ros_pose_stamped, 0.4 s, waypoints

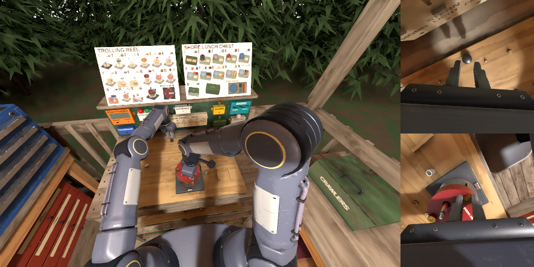R 371 -18 136, -1 0 -100, -90 43 1, 16. L 719 104 74, 12 -7 -99, -50 -87 1, 25. Base. Camera 55 -11 723, 71 -10 -70, -14 -99 0
right_pose: {position: {x: 0.3714, y: -0.0178, z: 0.1363}, orientation: {x: 0.532, y: -0.847, z: -0.002, w: 0.002}}
right_gripper: {position: 0.0162}
left_pose: {position: {x: 0.7187, y: 0.1041, z: 0.0743}, orientation: {x: 0.964, y: -0.257, z: 0.066, w: 0.021}}
left_gripper: {position: 0.0250}
base: {forward: 0.0000, left: 0.0000, turn_left: 0.000}

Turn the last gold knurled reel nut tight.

right_pose: {position: {x: 0.3712, y: -0.0183, z: 0.1367}, orientation: {x: 0.608, y: -0.794, z: -0.002, w: 0.002}}
right_gripper: {position: 0.0312}
left_pose: {position: {x: 0.7187, y: 0.1042, z: 0.0743}, orientation: {x: 0.964, y: -0.257, z: 0.066, w: 0.021}}
base: {forward: 0.0000, left: -0.0001, turn_left: 0.000}
